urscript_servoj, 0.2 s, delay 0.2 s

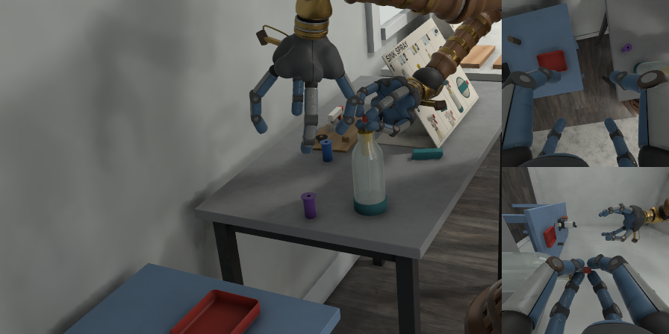R joints -56 -10 24 68 -24 36 69, 563 82 230, 69 72 2, 50 -50 71, 16, tips 0 -16 179, 19 0 179, 0 20 179, -17 1 179. L joints 3 23 12 86 4 -101 76, 734 338 336, 17 -12 -98, -1 -99 12, 128, tips 0 74 179, 74 0 179, 0 -74 179, -73 0 179. Torso joints 741. Base. Camera 832 1551 809, 1 -91 -41, -99 5 -13
servoj([-0.9756, -0.1714, 0.4242, 1.1896, -0.4253, 0.6246, 1.2110]) # right
rq_move(234) # right
set_thumb([0.000, -0.016, 0.179]) # right
set_index([0.019, 0.000, 0.179]) # right
set_middle([0.000, 0.020, 0.179]) # right
set_ring([-0.017, 0.001, 0.179]) # right
servoj([0.0546, 0.4027, 0.2171, 1.5012, 0.0759, -1.7563, 1.3300]) # left
rq_move(88) # left
set_thumb([0.000, 0.074, 0.179]) # left
set_index([0.074, 0.000, 0.179]) # left
set_middle([0.000, -0.074, 0.179]) # left
set_ring([-0.073, 0.000, 0.179]) # left
set_torso([0.741])
set_base([0.000, 0.000, 0.0000])

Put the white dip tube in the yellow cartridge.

servoj([-0.9758, -0.1728, 0.4230, 1.1954, -0.4247, 0.6212, 1.2126]) # right
rq_move(207) # right
set_thumb([0.000, -0.029, 0.179]) # right
set_index([0.030, 0.000, 0.179]) # right
set_middle([0.000, 0.031, 0.179]) # right
set_ring([-0.029, 0.000, 0.179]) # right
set_thumb([0.000, 0.073, 0.179]) # left
set_ring([-0.074, 0.000, 0.179]) # left
set_base([0.000, 0.000, -0.0001])
